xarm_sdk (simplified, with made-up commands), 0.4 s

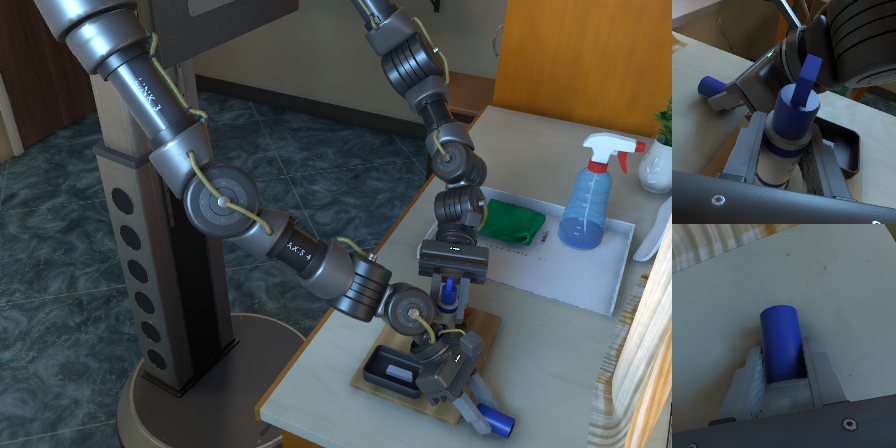R 688 -146 18, 70 2 -71, 2 -100 0, 31. L 572 -60 104, 31 -88 -36, -94 -34 0, 31. Base. Camera 846 -818 827, -44 69 -57, 84 54 0
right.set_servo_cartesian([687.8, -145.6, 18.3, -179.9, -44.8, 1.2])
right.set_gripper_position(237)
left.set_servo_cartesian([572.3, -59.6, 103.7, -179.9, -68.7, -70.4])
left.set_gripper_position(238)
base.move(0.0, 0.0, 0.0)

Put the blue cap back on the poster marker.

right.set_servo_cartesian([687.7, -146.9, 36.1, -174.3, -44.4, -6.8])
right.set_gripper_position(1)
left.set_servo_cartesian([572.3, -59.7, 103.5, -180.1, -68.7, -70.2])
left.set_gripper_position(2)
